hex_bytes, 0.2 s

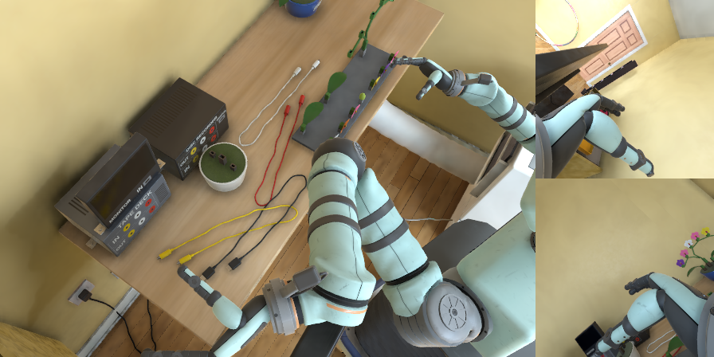R 329 854 695, -85 -12 -52, -49 -19 85, 81, tips 13 -10 103, 18 89 104, 3 90 105. L -114 533 97, -93 -17 33, 37 -26 89, 81, tips 13 10 103, 18 -89 104, 3 -89 105. Base. Camera 1182, 0 89 45, 100 0 0

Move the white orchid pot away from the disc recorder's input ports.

8087F68068008008000008008008008008008008008008008057F67F88008008000008008008008008008008008008009327147C1
